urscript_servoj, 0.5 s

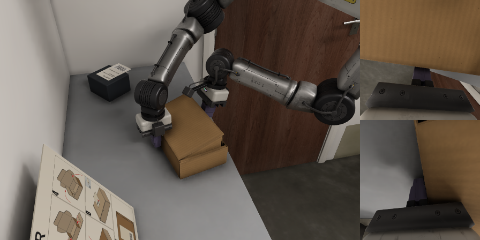R joints 55 1 -83 41 62 -68 129, 580 -24 27, -1 0 -100, -100 -9 1, 0. L joints 9 -7 -40 94 -9 -97 44, 403 -38 77, 21 3 -98, 9 -100 -1, 0. Torso joints 592. Base. Camera 743 689 686, -25 -74 -62, -94 33 -1
servoj([0.9545, 0.0167, -1.4506, 0.7188, 1.0759, -1.1878, 2.2431]) # right
rq_move(255) # right
servoj([0.1585, -0.1230, -0.7036, 1.6418, -0.1503, -1.6940, 0.7737]) # left
rq_move(255) # left
set_torso([0.592])
set_base([0.000, 0.000, 0.0000])

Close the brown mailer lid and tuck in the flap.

servoj([0.9428, 0.0179, -1.4567, 0.7176, 1.0646, -1.1691, 2.2485]) # right
servoj([0.1520, -0.1209, -0.7064, 1.6616, -0.1547, -1.7047, 0.7742]) # left
set_base([0.000, 0.000, -0.0001])
